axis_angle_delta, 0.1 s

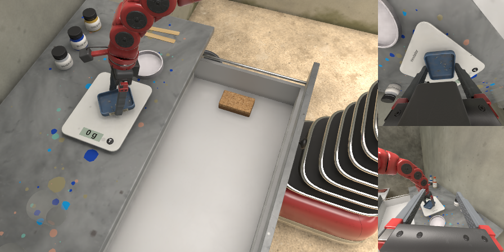R 625 66 505, 47 88 -7, 87 -48 -9, 80. L 675 362 250, 24 20 -95, -63 77 0, 69. Camera 275 779 983, 22 -47 -85, -93 -37 -3

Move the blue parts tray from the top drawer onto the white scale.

right position: 0.0 0.0 0.0; rotation: 0.32 -0.93 -0.20 0.1
left position: 0.2 0.0 -0.9; rotation: -0.66 -0.54 -0.53 0.2; gripper: 6.5
